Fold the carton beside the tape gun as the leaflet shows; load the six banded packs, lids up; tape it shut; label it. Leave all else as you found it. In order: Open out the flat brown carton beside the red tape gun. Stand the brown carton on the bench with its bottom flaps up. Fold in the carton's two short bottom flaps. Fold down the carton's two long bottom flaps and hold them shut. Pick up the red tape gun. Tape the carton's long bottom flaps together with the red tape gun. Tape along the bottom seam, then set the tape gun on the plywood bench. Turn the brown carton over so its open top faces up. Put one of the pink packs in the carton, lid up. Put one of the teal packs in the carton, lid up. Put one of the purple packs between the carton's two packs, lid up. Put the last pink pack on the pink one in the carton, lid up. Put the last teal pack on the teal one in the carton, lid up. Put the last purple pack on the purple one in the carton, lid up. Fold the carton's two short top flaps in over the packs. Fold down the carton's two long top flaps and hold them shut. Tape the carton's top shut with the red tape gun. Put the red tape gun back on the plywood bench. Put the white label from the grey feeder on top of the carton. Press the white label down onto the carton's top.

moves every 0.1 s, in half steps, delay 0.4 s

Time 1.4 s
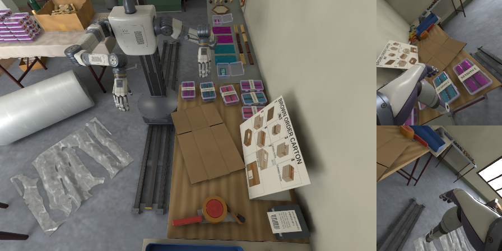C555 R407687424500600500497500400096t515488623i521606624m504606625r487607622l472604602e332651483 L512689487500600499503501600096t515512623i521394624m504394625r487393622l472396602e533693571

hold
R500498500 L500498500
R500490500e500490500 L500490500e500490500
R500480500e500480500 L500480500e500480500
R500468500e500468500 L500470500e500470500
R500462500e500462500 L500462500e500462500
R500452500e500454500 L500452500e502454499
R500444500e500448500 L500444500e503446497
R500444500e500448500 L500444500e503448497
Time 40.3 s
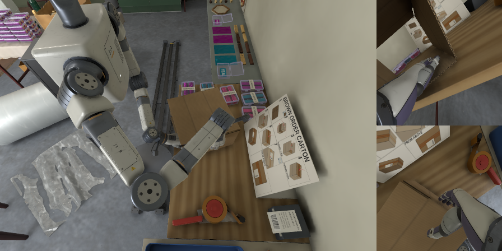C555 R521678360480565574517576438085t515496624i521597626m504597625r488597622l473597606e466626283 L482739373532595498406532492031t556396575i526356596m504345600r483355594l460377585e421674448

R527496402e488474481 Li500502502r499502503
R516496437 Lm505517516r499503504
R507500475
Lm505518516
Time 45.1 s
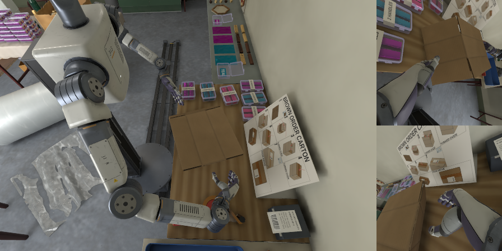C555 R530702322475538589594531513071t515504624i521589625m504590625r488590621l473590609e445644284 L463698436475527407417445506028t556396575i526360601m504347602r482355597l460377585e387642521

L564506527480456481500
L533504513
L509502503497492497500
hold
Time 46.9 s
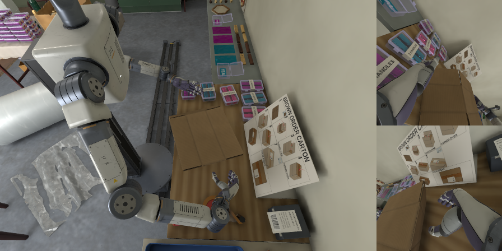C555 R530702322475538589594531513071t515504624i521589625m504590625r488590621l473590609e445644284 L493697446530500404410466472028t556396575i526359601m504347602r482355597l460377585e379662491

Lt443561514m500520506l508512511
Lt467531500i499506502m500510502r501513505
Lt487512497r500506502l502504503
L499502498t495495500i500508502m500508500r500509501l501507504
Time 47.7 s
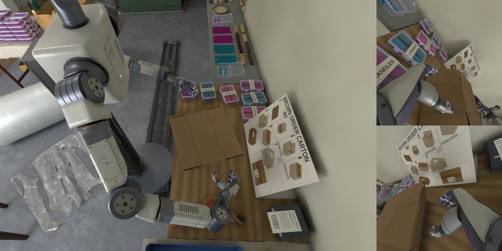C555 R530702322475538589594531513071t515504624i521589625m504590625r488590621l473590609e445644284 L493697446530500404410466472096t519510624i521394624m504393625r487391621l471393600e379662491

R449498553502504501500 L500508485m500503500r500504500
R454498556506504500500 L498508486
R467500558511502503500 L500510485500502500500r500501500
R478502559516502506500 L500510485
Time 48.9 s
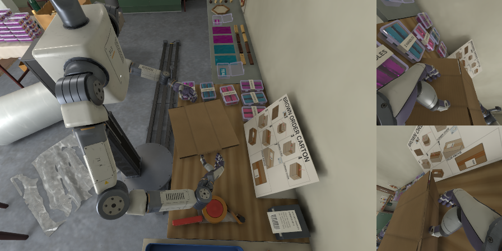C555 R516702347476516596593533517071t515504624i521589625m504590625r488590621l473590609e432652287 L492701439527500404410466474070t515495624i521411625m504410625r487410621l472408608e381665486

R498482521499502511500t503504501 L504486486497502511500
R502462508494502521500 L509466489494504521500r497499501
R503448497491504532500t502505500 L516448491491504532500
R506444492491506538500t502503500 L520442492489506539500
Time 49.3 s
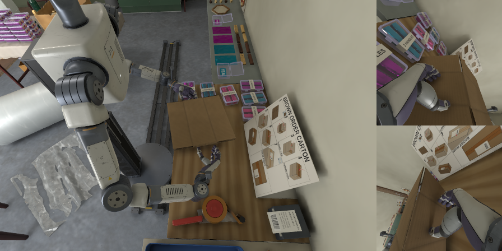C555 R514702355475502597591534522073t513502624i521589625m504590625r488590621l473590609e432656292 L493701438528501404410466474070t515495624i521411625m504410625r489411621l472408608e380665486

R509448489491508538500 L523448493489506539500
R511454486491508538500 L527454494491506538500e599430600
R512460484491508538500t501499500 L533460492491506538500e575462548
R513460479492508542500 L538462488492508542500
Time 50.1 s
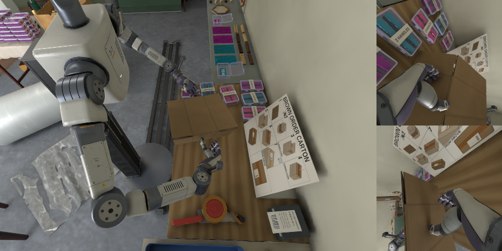C555 R516686355481502598571569512068t516507625i521589625m504590625r488590621l473590609e436637275 L500686434521501402429431484070t515495624i521411625m504410625r486410622l472408608e405647520

R516490478495512547500t500497500e527470494 L554490479495512545500m500501500
R516496478495512547500 L552496480495512547500
R516502478497510547500 L551502483497510547500
R517508480497510545500 L549510483497510547500
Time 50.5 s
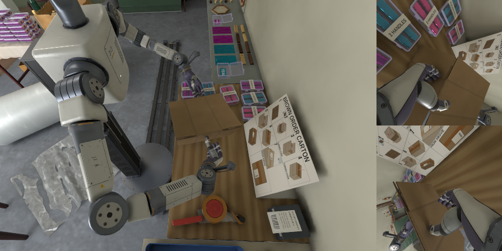C555 R519680350488501599547588505069t516506625i521589625m504590625r488590621l473590609e441628272 L509680431514502401453412492070t515495624i521411625m504410625r487410622l472408608e420648518

R516516483497510547500t500498499 L547516484499510546500i500498500
R514524485499510546500 L543524483499510546500
R511530488499508546500 L537530485499508546500
R510538493499506546500 L533538486499506546500i501495500
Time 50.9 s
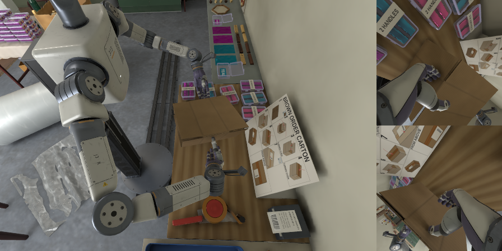C555 R522680346495501600518598500070t515504625i521589625m504590625r488590621l473590609e447626272 L519680428506502400482402497069t515495624i521412625m504411625r487410622l472408608e438649510

R509540495500504542500t500501500 L526542490500504542500
R506542498500504535500 L517546493502504535500i501495500
R503536495501502525500t500501501 L509540502501502525500i501495500
R500520485500500513500 L504522513i501495500
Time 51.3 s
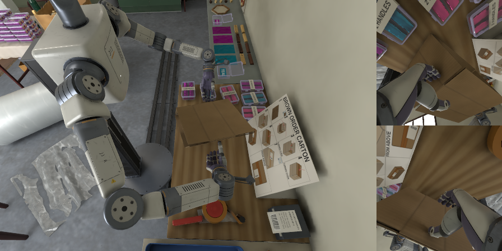C555 R525684343501501600488599499072t515503624i521589625m504590625r488590621l473590609e453629277 L526684425499501400513401499068t515495624i520413625m504411625r487410622l472408608e453647500

R499508475 L502508527i501495500
R498500471 L499500532
R498500473500500500500t499499500 L500500529500500500500
hold
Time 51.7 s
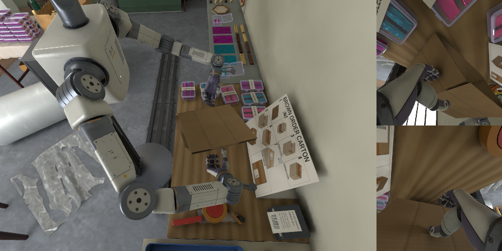C555 R526691341503501600466594500070t515504624i521589625m504590625r488590621l473590609e458632282 L529691424496501400534406498069t515495624i521411626m504411625r487410622l472408608e460646492

Li500501500
hold
Li500502500
Li499502500
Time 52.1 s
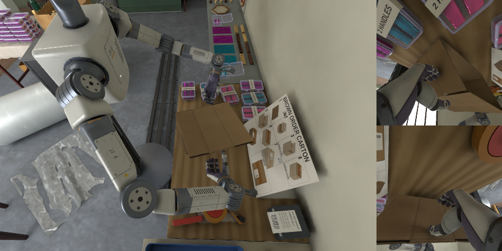C555 R526692336503502600466594499070t515505625i521589625m504590625r488590621l473590609e458632281 L529692429496501400534406498071t515495624i522408626m504411625r487410622l472408608e460646493

hold
hold
Rr499500500 L499500502i500501500
hold
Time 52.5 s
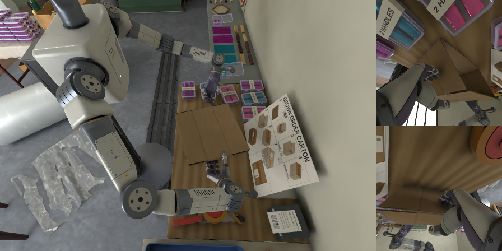C555 R526692336503502600466594499070t515504625i521589625m504590625r488590621l473590609e458632281 L530692429496501400534406498070t515495624i522409625m504411625r487410622l472408608e460646493

hold
hold
R508504470499492475500 L484506511503496476500
R514510443495484449500 L468508520506494450500
R515514439493480433500r501500500 L452510527507492433500
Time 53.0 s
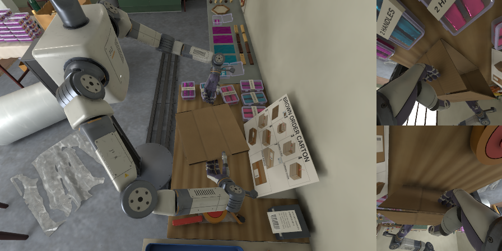C555 R526692336503502600466594499070t515504625i521589625m504590625r487590621l473590609e458632281 L529692430496501400534406498070t515495624i521411625m504411625r487410622l472408608e460646494

R509514460492478431500e481496485 L449506526506492431500e386514574
R508512477494478431500e477498486 L449508526506492431500
R507514483494478431500 L453508525506492431500
R507514488494480433500 L456512521505492434500
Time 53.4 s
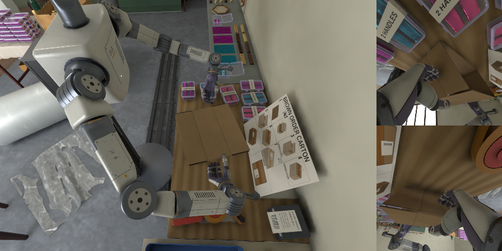C555 R528693329496503600486599496070t515504625i521589625m504590625r487590621l473590609e456632280 L526693432499504400515401496069t515495624i521411625m504411625r487410622l472408608e448649503

R503514491494480433500 L458514519505490434500
R501512496494478431500 L457514515505490434500
R499512502492478431500 L455516511505492434500
R498512507493478433500 L459516508505492434500
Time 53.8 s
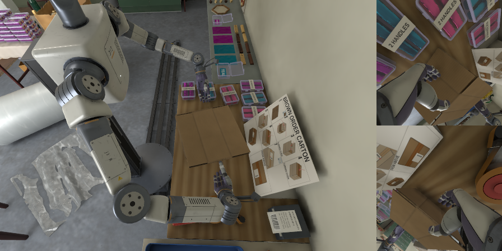C555 R529696325486511598526596493070t515504625i521589625m504590625r488590621l473590609e453632279 L518694436506507400475403492069t515495624i521411625m504411625r487410622l472408608e432650512

R497514511495480435500 L461518508506492436500
R498514513495480435500 L461518510506492436500
R495512512494480437500e475532516 L461518510506492438500
R496508507495486456500e484520511 L471514509505492455500
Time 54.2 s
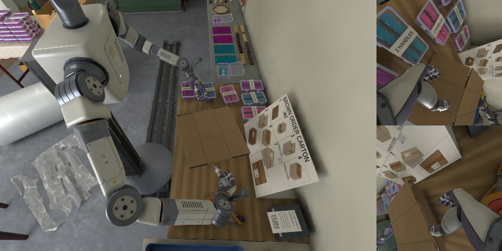C555 R529699324479525595570571497070t515504625i521589625m504590625r488590621l473590609e445636278 L509697440516505401433427485069t515495624i521411625m504411625r487410622l472408608e408655511

R499504502498492478500 L487508504503496476500
hold
hold
R501500502
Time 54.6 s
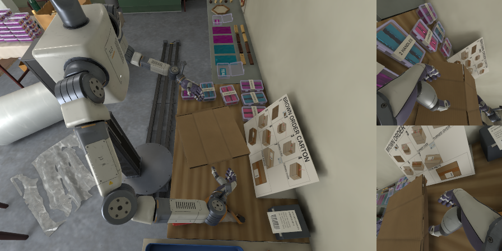C555 R528702326480537591593536506070t515504625i521589625m504590625r488590621l473590609e441642281 L502701442523501403411461478069t515495624i521411625m504411625r487410622l472408608e390666491

hold
hold
R498500501 L499498498
hold
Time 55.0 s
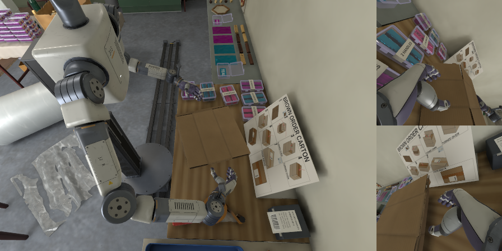C555 R528702326480539590595531508070t515504625i521589625m504590625r488590621l473590609e441642281 L501701443524500403409466477069t515495624i521411625m504411625r487410622l472408608e389667489

hold
hold
R496500528502500501500 L501500496
R493500554506500500500 L502502493
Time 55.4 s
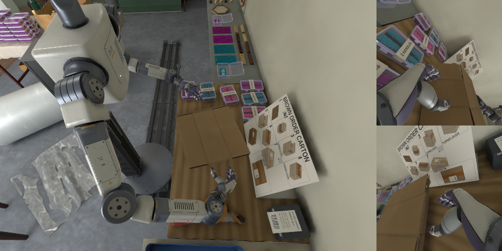C555 R528702326480538590595531508070t515504625i521589625m504590625r488590621l473590609e441642281 L501701442524501403409466477069t515495624i521411625m504411625r487410622l472408608e389667489

R488502571511500503500 L504502493
R486502565518500503500 L504504493
R486504565523500506500t501500500 L504502493
R485504563527500507500 L502502491
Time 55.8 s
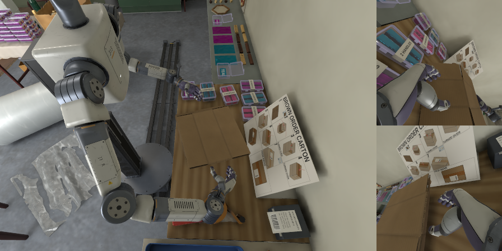C555 R528702329480537590595531508070t515504625i521589625m504590625r488590621l473590609e440643281 L501701442524501403409466477069t515495624i521411625m504411625r487410622l472408608e389667489

R487504560530500508500 L502502493
R485504561530500508500t501500499e498534534 L504502493
R486504558527500507500e497530532 L504502493
R487504554523500506500e497526530 L502502491
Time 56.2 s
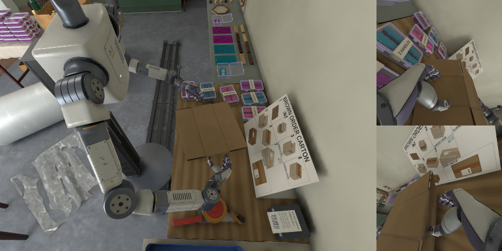C555 R525702344479524595594533513070t514504625i521589625m504590625r488590621l473590609e439649286 L502702440524501403409466477069t515495624i521411625m504411625r487410622l472408608e390667488

R489502545516500504500t502501500e495520526 L500502487
R493502538509502502500e494514516 L500504485
R495502526504502501500t502502501 L499506484
Rt501503501 Lm499499501
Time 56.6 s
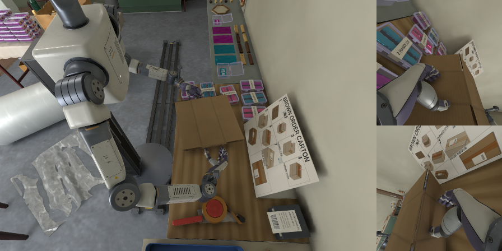C555 R522702354478505597592534519072t514503624i521589625m504590625r488590621l473590609e438655293 L503702440525501403409467476069t515495624i521411625m504411625r490411621l472408608e391668488

Lt499500500r497498501
Lm498498501r496498501
Rt500504500 Lt499500500r496497501
R497502518 L495506485m498497502r495497501
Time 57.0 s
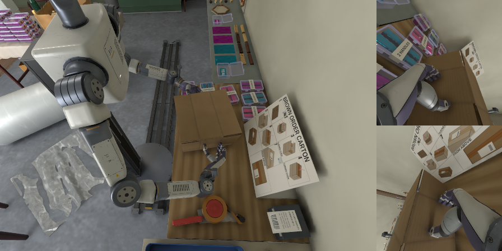C555 R521702358479501598592534520072t516502624i521589625m504590625r488590621l473590609e438657295 L503701441526502403409467475069t516495624i521411625m505412624r490411621l472408608e391667488

R495500526t500505500 L494504493
R492498536 L492502502r495497501
R491496538 L492502507m498497501
R490494536t499505501 L493498506t499501500r501500500
R490490530i500497501 L496492501r503502499
R490484524t498503501 L498484494
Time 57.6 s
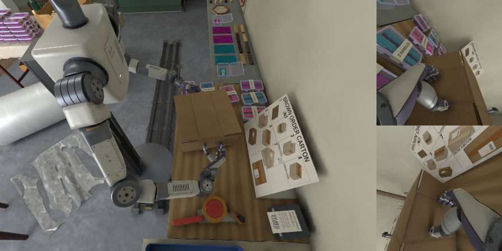C555 R521702359479500598592534520072t516503624i521590625m504590625r488590621l473590609e438657295 L503701441526502403409467475069t515495624i521411625m505411625r487410622l472408608e390667489

R493480517t499502500i500495500m500499500 L499478490t500499501
R493482512t499501500i500494500 L500480487r501500500
Rt500501500i500498500 Lt502498501m501498500
Rt501505500i500496501m500498500 Lt503498501m501499500
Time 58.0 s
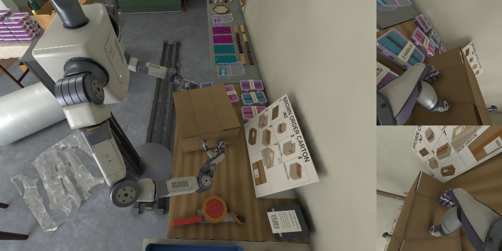C555 R521700363479500598592534519070t516506625i521593625m504590625r488590621l473590609e436657295 L501701445524501403409466477071t514497624i521411625m503411626r486409622l472408608e390666491

Lt503493500i500503500m501501499
Rt501503500i500497500m500499500 Lt503487500i500506500m501503499
Rt501500500 L502496487t503481500i500509500m501505500
R495498506500500500500t500499500m500501500 L507496483499500502500i500506500
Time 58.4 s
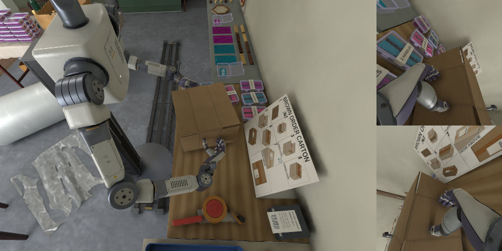C555 R520697363479501598592534520070t514506625i521592625m504589625r488590621l473590609e436656293 L501698445524501403409466477072t512498624i521411625m503410626r488410622l472408608e389665493

R498498499499502502500 L513494479t503504500i500494500m500498501
R498498492499504502500t499501500m500498500r500495500l499500500 L520494475499502504500t505510500i500492500m500496500
R498498492499504502500t499500500m500498500r500493500l500495500 L520494475501502502500t505513500
Rt499498500m500501500r500501500l499500500 Lt506510500m500496500
